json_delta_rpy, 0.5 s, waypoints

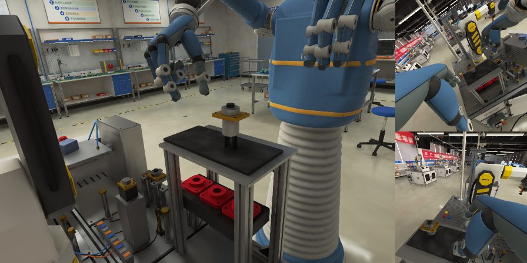R 923 45 1382, 4 46 -89, 100 -1 4, 43, tips 27 27 197, 27 123 200, 11 70 119, -18 65 106. L 688 294 1449, 0 0 -100, -100 0 0, 154, tips 27 17 196, 37 -167 198, 7 -168 200, -22 -169 194. Camera 1330 514 1498, -63 -69 -35, -72 69 -6

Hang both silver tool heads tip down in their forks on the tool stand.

{"right": {"position": {"x": 10.4, "y": 126.4, "z": 8.9}, "rotation": {"roll": 0.3, "pitch": -0.6, "yaw": -0.1}, "thumb": {"thumb_x": -0.1, "thumb_y": -0.2, "thumb_z": 0.0}, "index": {"index_x": -0.1, "index_y": -0.3, "index_z": 0.0}, "middle": {"middle_x": -0.1, "middle_y": 0.1, "middle_z": 0.3}, "ring": {"ring_x": 0.0, "ring_y": 0.3, "ring_z": 0.0}}, "left": {"position": {"x": -0.1, "y": 0.3, "z": 0.0}, "rotation": {"roll": 0.0, "pitch": -0.1, "yaw": 0.0}}}
